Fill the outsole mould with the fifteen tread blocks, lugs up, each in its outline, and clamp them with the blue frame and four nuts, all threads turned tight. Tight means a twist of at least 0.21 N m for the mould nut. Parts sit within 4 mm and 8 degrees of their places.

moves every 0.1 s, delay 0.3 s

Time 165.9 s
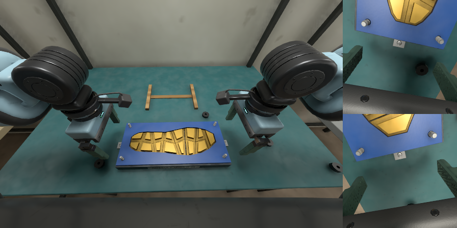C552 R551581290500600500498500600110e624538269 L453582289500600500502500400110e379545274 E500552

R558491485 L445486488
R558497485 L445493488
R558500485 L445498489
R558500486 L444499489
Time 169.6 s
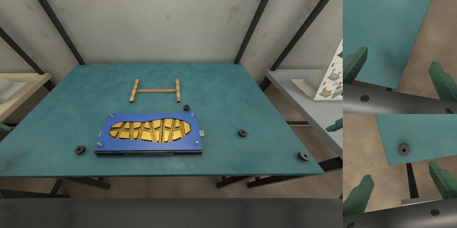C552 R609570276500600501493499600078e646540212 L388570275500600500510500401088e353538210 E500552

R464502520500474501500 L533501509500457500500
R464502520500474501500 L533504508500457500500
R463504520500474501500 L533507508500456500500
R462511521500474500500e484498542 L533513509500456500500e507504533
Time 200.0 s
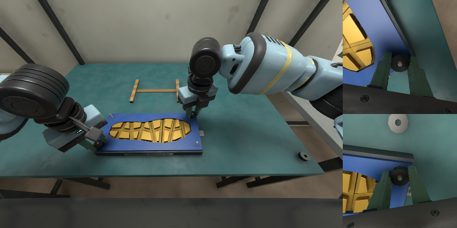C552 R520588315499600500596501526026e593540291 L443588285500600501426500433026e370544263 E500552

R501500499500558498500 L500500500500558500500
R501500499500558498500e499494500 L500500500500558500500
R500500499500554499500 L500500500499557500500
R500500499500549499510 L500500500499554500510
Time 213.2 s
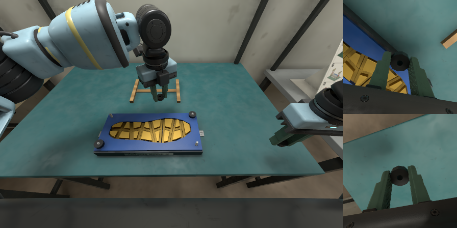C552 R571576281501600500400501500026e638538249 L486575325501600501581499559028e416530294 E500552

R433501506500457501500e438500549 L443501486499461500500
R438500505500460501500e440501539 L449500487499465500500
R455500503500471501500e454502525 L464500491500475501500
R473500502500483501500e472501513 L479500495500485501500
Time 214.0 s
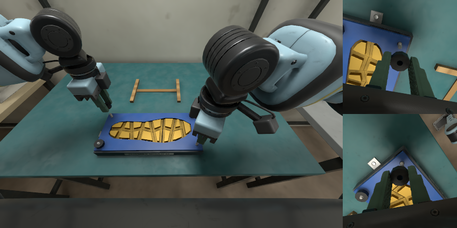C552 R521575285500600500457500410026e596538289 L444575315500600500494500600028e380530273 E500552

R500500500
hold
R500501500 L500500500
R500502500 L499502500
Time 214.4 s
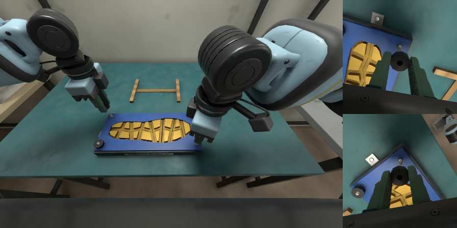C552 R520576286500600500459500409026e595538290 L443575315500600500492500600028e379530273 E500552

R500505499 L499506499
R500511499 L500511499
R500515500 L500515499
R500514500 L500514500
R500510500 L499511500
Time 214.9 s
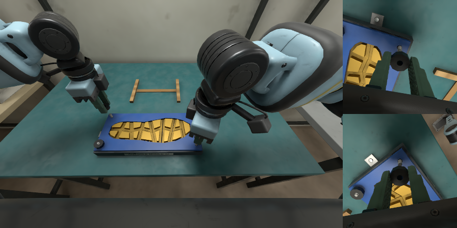C552 R520577286500600500459500409026e595538290 L443577314500600501492500600028e379531273 E500552

R500506499 L500506500
hold
hold
R500500501 L500500500
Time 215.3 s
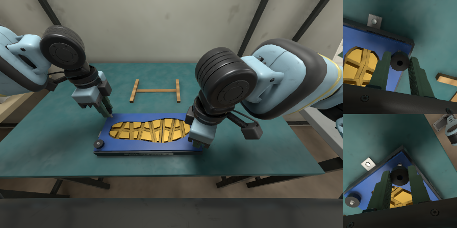C552 R520583286500600500459500409026e596542290 L443583314500600500492500600028e378533273 E500552

hold
hold
hold
R500501500 L500501500
R500502500 L500502500
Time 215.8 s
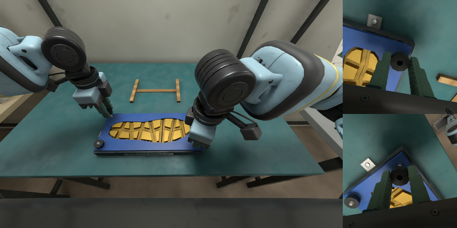C552 R520583286500600500459500409026e596542290 L443583314500600500492500600028e378534273 E500552

R500503500 L500504500
R500504501 L500504500
R500504500 L500505499
R500505500 L500505500
R500507500 L499505500
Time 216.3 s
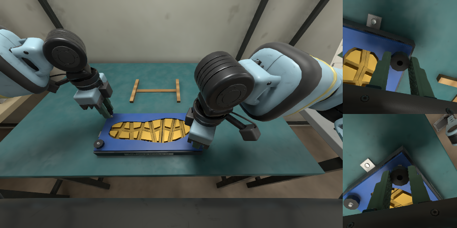C552 R520584286500600500459500409026e596543290 L443584314500600500492500600028e378534273 E500552

R500505500 L500505500
R500504500 L500505500
R499504500 L500505500
R499503500
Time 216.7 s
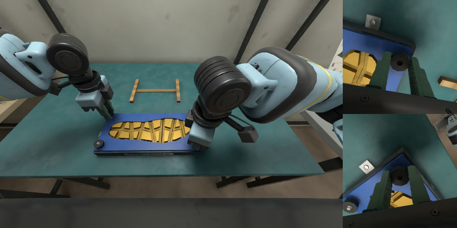C552 R520586286500600500459500409026e596544290 L443586314500600501492499600028e378535273 E500552

R499501501
hold
hold
R500500500
hold
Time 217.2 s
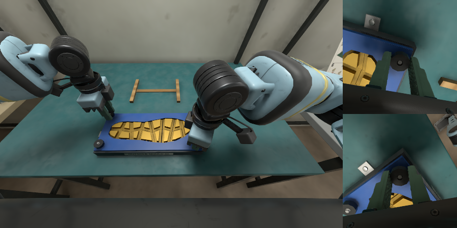C552 R520587286500600500459500409026e596545290 L443587315500600501492499600028e378536273 E500552

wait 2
R499501501500515500500 L499504499500518500500
R499501501500531500500e500495500 L499504499500538500500
R499502501500544500500e502484499 L499505499500550500500
R499502501501552500500 L499505499499555500500
R499502501501558500500e503491499 L499505499499558499500
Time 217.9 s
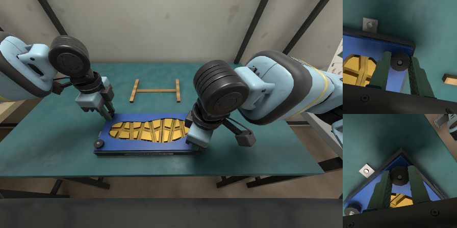C552 R520587286500600500446500416026e596545290 L443587315500600501510499600028e378536273 E500552

R500502502501558500500 L499505499499559499500
R500502502501558500500 L499505499499559500500e498502499
R500502502501558499500e500496500 L499505499499558500500e499502500
R500502502501558499500 L499505499499558500500e500502500
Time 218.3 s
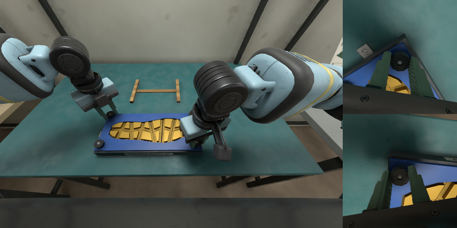C552 R520588286499600499403499476026e597540289 L443587315501600501578499563028e378537273 E500552

R500502502502558499500 L499505499499559500500e500502500
R500502501501558499500 L499505499499559500500
R500502501501558499500 L499505499499558500500
R500502501501558499500 L499505499499558500500
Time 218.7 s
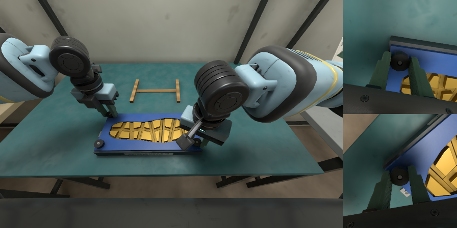C552 R520588286499600499418499557026e597538289 L443587315500600501598500482028e378538273 E500552

R500502501501558499500e498494500 L499505499499559500500e499503500
R500502501501559499500 L499505499499560500500e500500500
R500502501501559499500 L499505499498560500500e501502501
R500502501501561498500 L499505499498561500500e501503501
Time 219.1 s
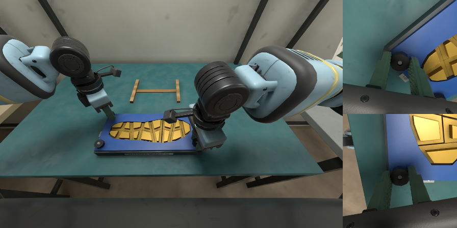C552 R520588286499600500488500599026e597537289 L443587315500600501551501414028e378539273 E500552

R500502501501561498500 L499505499499561500500e501503501
R500502500501561499500 L499505499499562500500e501503501
R500502500501560499500 L499505499499561500500e500503500
R500502500501560499500 L499505499499561500500e500503500
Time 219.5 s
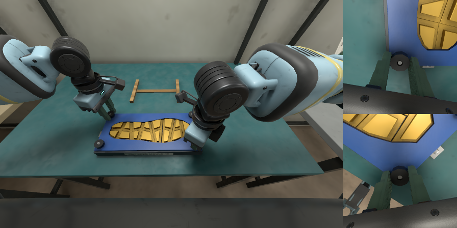C552 R520588286500600500569500573026e597534289 L443587315500600501467501406028e378539273 E500552

R500502500501560499500 L499505499499560500500e500503500
R500502500501561499500 L499505499499561500500e500502500
R500502500501559498500 L499505499499560500500
R500502500500554498500 L499505499499557500500
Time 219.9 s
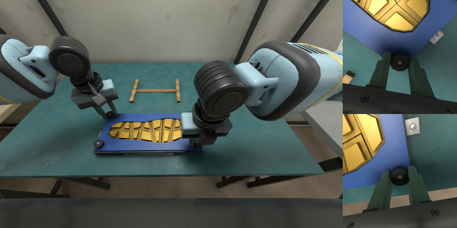C552 R520587286499600500600501494026e597532288 L443587315500600501406500466028e378539273 E500552

R500502500500547499500e497495500 L499505499499552501500
R500502501500535499510 L499505499499541501510
R500502501500518499500 L499505499499522500508
hold
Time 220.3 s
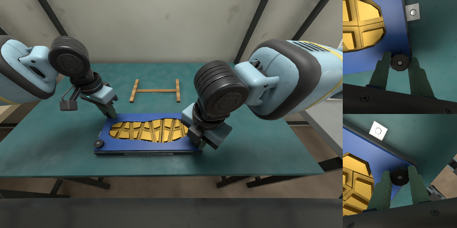C552 R520587286499600500563500422026e597530288 L443587315500600501413500549028e378540273 E500552

hold
hold
hold
hold
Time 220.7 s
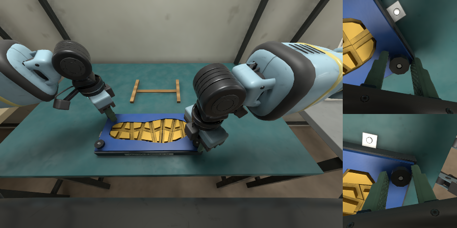C552 R520589286500600499543499410036e597530288 L443589315500600500430500571036e378541273 E500552

R500500499500481500500 L500499500500484501500
R500499499500460500500 L500498500500467501500
R500499500499449500500e500503501 L501498501500454500500
R500499500499445500500 L501498500500447500500e501495501
R500500500499443500500 L500498500500443501500
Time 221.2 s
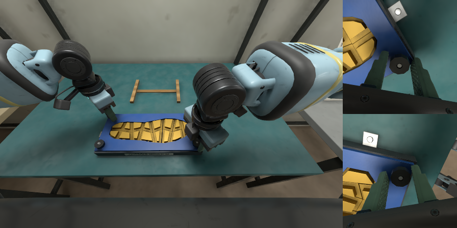C552 R520589286500600500552500415036e597530288 L443589314500600500424499565036e378541273 E500552

R500500500499443500500 L500499500501443501500
R500500500499441500500e500505501 L500500500501441500500
R500500500500440500500 L500501500500440500500e499497499
R500500500500440500500 L500500500500440500500
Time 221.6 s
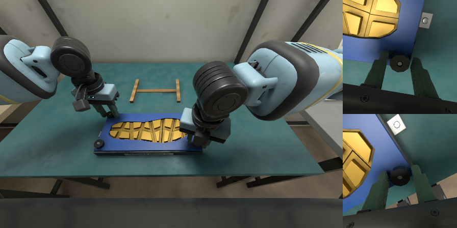C552 R520587286500600500597499477036e597531289 L443587314499600500400499496036e378539273 E500552

R500500500499440500500 L500499500500440501500
R500501500499440500500 L500501500500440501500e501499501
R500500501499439500500e501502500 L500500500500439501500
R500500500499440500500 L500500500500440500500
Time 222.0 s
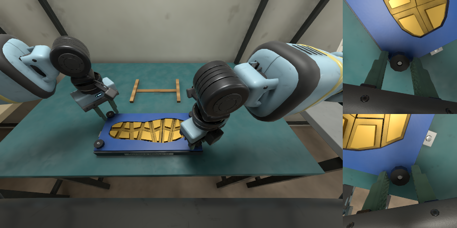C552 R520587286500600501580499561036e597533289 L443587315500600500440500420036e378539273 E500552

R500500500499442500500 L500500500500441500500
R500501500499443500500 L500501500500443500500
R500500500500442500500 L500500500500443501500e500498500
R500500500500442500500e501501500 L500500500500442501500
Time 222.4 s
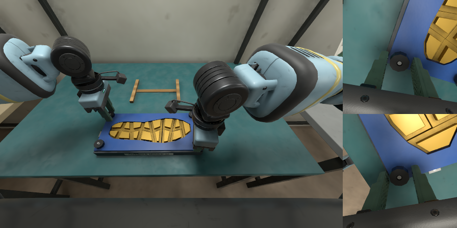C552 R520588286500600500503500600036e597536289 L443587315500600500524500403036e378538273 E500552

R500500499499443500500 L500500500500442500500
R500500500499443500500 L500500500501443500500
R499500500499442500500 L500500500500443501500e500497500
R500500500499442500500 L500500500500442501500
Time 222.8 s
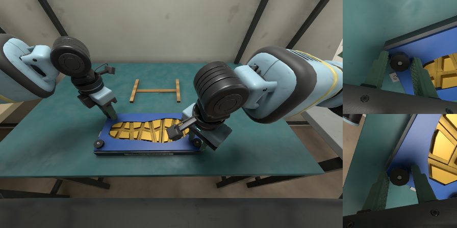C552 R520588286500600500427500568036e597538289 L443587314500600499589500454036e378538273 E500552

R500500500499443500500e501501500 L500500500500442500500
R500500500499443501500 L500500500500446500500
R500500500500442501500 L500500500500453500500
R500501500500444500500 L500501500500465501500
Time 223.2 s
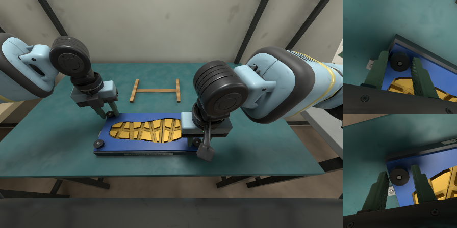C552 R520587286500600500401500490036e596540289 L443587314500600500593500537036e378537273 E500552

R500500500500447500500 L500500500500481500500
R500500500499456500483 L500500500500494500483
R500500500499476500500 Le499495499
Re501496500
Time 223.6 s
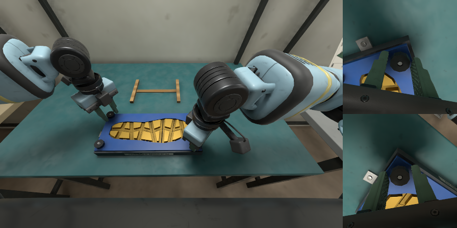C552 R520588286500600500441500419036e596542289 L443588315500600500549500587036e378537273 E500552

L500500500500500500500
hold
hold
R500500500500520500490 L500500500500516500500
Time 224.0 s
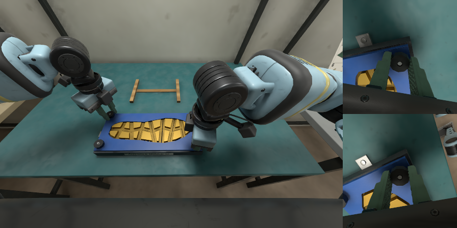C552 R520588286500600499478499402026e596542289 L443587315500600500544500590027e378536273 E500552

R500500500501540500500 L500500500500534500500
R500500501501550500500 L500500500500546500500
R501500501501555500500e501495499 L500500500500553499500
R501500501501558500500 L500500500500557499500
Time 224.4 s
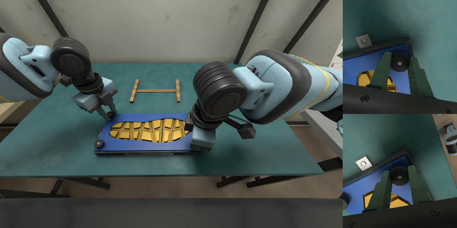C552 R520588286500600499467499406026e596542289 L443588315500600500552500586027e378536273 E500552

R501500501501558499500 L500500500500558499500
R501500501501558499500 L500500500500558499500e500500500
R501500501501558499500e499494500 L500500499499558499500
R501500501501558499500 L500500499499558499500
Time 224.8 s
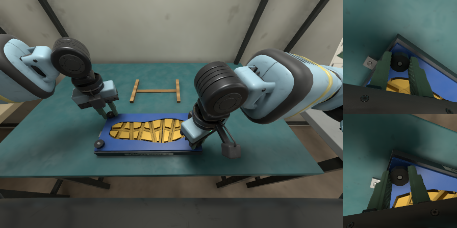C552 R520588286499600499410499456026e597541289 L443588315500600500596500528027e378538273 E500552

R502500501501557499500 L500500499499557499500
R502500500501557498500e499492500 L500500500499557499500e500501500
R502500500501558498500 L500500500499558499500
R502500500501558498500 L500500500499558500500
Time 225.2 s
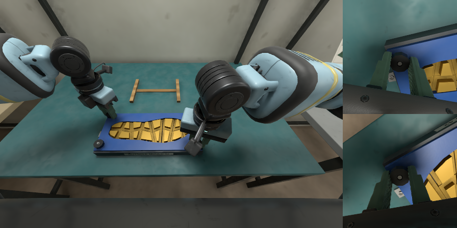C552 R520587286498600499408499539026e598539289 L443587314500600500584500446027e378538273 E500552

R502500500501558499500 L500500500499558500500e501501501
R502500500501557499500 L500500500499557500500
R502500500501557499500e498493500 L500500500499557500500
R502500499501558498500 L500500500499558500500e501500501
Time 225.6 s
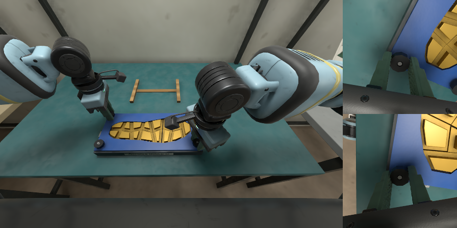C552 R520588286499600500469500595026e598537289 L443587315500600500514500401027e378539273 E500552

R502500499501558498500 L500500500499558500500
R501500499501558498500 L500500500500558500500
R501500499501558499500 L500500500500558499500e500501500
R501500499501557499500e497493500 L500500500500557499500
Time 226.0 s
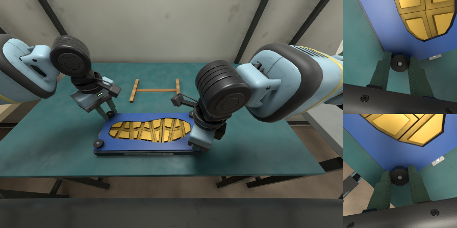C552 R520587286499600500551500586026e598535288 L443587314500600500435500424027e378539273 E500552

R501500499500557498500 L500500500500557499500
R501500499500557499500 L500500500500556499490
R501500499501558499500e498492501 L500500500500550499500e501500500
R501500499500559498500 L500500500500541499500
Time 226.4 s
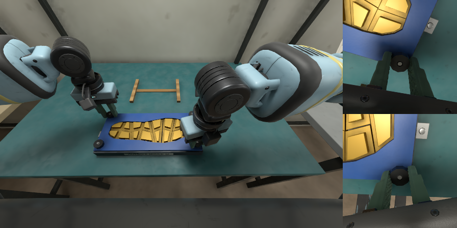C552 R520587285499600500598501518026e597533288 L443587314499600500400499499027e378539273 E500552

R501500500500555499500e497491499 L500500500500524500500
R501500500500548499510 L500500500499508500510
R501500500500529499500 L500500500499501500509
R500500500
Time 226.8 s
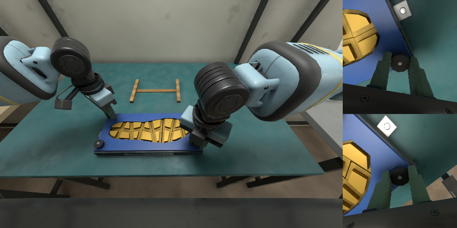C552 R520588286499600500578500438026e597531288 L443588315500600501425499566027e378540273 E500552

hold
hold
hold
R500500500500479500500 L500500500500485500500
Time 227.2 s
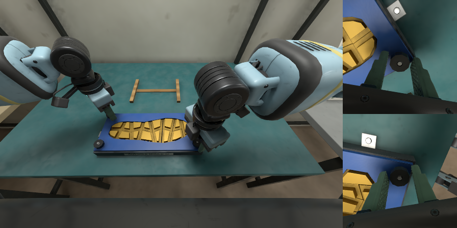C552 R520588286500600500542500409036e597529288 L443587315500600500430500571036e378540273 E500552

R500500500499458500500 L500500500500468500500
R500500500499448500500e500504501 L500500500500455500500e499496499
R500500500500445500500 L499499500501447501500
R500500500500442500500 L500499499501443501500
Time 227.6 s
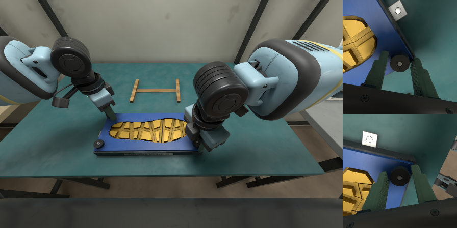C552 R520588286500600500553500415036e597529288 L443587314500600500424500565036e378540273 E500552

R500500500499442500500 L500500499500442501500
R500500501499442500500e500504500 L500500500500441500500e500497500
R500500500499440500500 L500500500500440500500
R500500500499439500500 L500500500500439500500
